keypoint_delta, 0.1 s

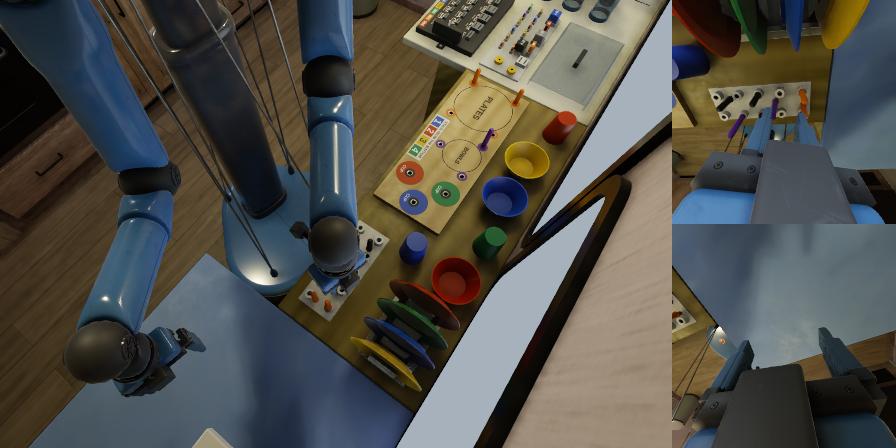R -312 727 52, 0 100 0, -75 0 -66, 94. L -19 766 214, 1 100 1, -78 1 -62, 34. Base. Camera 1671, -3 91 40, 100 3 0

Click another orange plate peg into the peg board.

R500500500 L478513476497500500498501499 B500500500
